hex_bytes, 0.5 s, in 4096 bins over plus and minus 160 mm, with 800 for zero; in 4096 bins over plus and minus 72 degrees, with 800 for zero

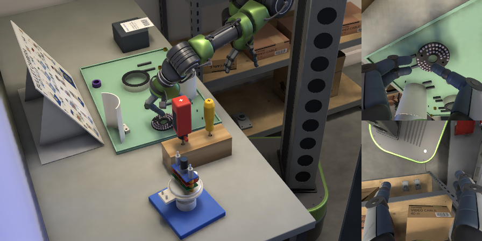R 210 1246 1882, -6 99 -15, -91 -12 -39, 126, tips 0 -75 146, 12 74 147, -12 74 147. L -75 996 1245, 9 99 10, -98 7 16, 35, tips 0 26 130, 12 -25 130, -12 -26 130. Base. Camera 1902, -3 63 77, 100 4 0

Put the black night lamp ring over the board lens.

8008008008008008000008008008008008008008008008007E180D90382682E7F8B91800800800800800800800800800800800800
